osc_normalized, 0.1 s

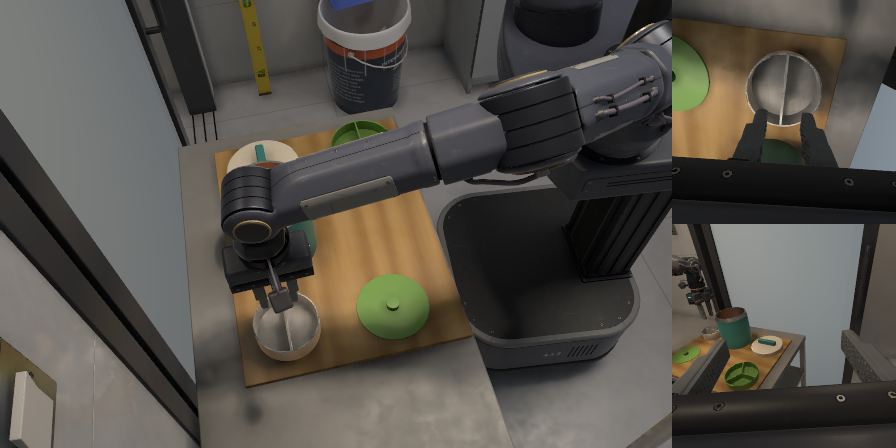R 292 -272 1122, 85 52 -11, 53 -85 0, 110. L 618 381 906, 0 0 -100, 99 14 0, 32. Base. Camera 531 801 1685, -1 -56 -83, -99 10 -6

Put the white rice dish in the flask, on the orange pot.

[0.000, 0.000, 0.000, 0.000, 0.000, 0.000, -1.00, -0.001, 0.007, -0.070, 0.000, 0.000, 0.000, 0.42, 0.000, 0.000, 0.000]
